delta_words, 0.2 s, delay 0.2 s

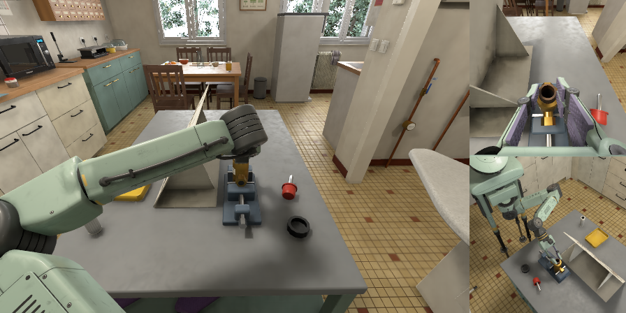R 18 321 517, 1 64 77, 100 0 -1, 31. Base. Camera 487, 0 55 83, 100 0 0

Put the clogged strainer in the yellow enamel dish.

R up 68 tipaway 0 close 10
